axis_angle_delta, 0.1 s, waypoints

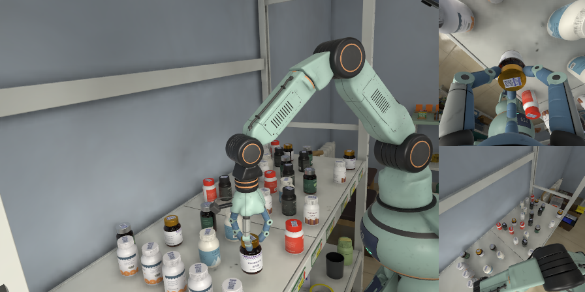R 454 229 125, 0 0 -100, -12 -99 0, 41, tips 0 -29 145, 26 15 146, -24 13 146. Base. Camera 429 973 601, 11 -96 -27, -99 -9 -8

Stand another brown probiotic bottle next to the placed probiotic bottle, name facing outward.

gripper: 2.7; thumb: 0.0 1.7 -0.7; index: -2.3 -1.3 -1.2; middle: 2.2 -1.3 -1.1
base: 0.0 0.0 0.0
